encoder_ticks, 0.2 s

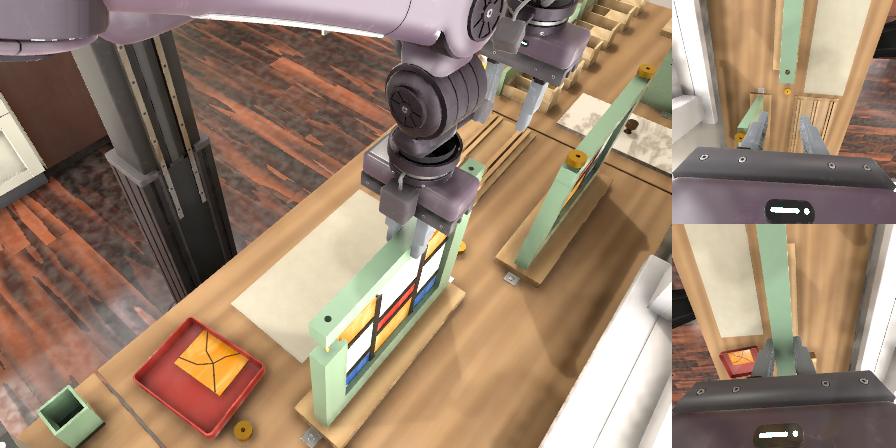R joints 101 10 -114 94 -67 9 83, 447 0 301, 0 0 -100, 100 1 0, 23. L joints 116 44 -121 113 -72 12 65, 446 201 369, 0 0 -100, -100 0 0, 42. Torso joints 947. Base. Camera 615 -325 766, -41 48 -77, 76 65 0
3192,2156,747,3116,1289,2148,2997,23,3364,2553,673,3331,1230,2182,2792,42,947,0,0,2048

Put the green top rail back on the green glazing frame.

3188,2155,747,3115,1289,2145,3002,0,3364,2554,673,3331,1230,2182,2792,42,947,0,0,2048
